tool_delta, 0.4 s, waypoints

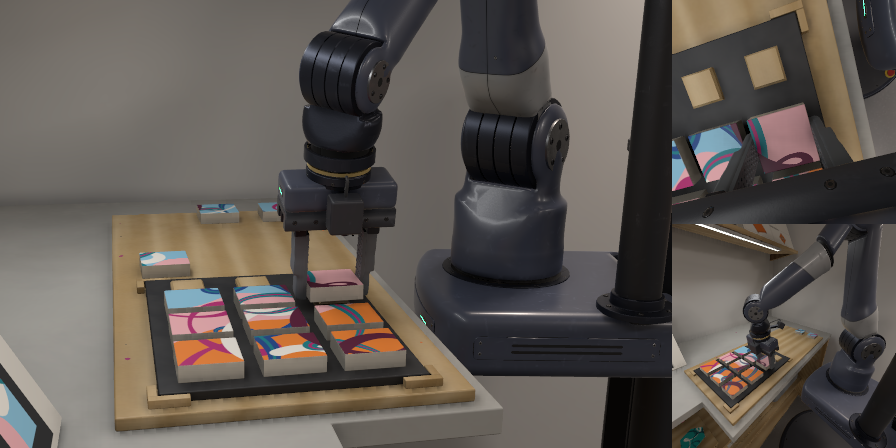R 2 293 903, -4 98 19, 97 -1 23, 54. Camera 338, 1 25 97, 100 -2 0

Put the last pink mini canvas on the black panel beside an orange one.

R498501509500500500491
